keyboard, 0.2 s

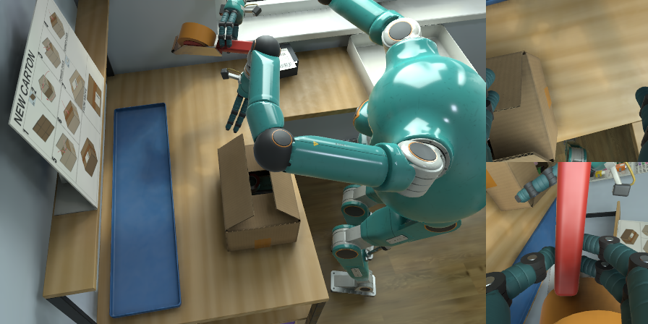R -62 804 1009, -19 39 -90, -20 -91 -35, 16, tips 0 -17 145, 12 17 146, -12 15 146. L -36 899 844, -34 94 5, 14 0 99, 126, tips 0 75 145, 12 -74 147, -12 -74 147. Base. Camera 1144, -2 81 58, 100 2 0

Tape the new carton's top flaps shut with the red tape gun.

R> x15 B -8 16 -0.7
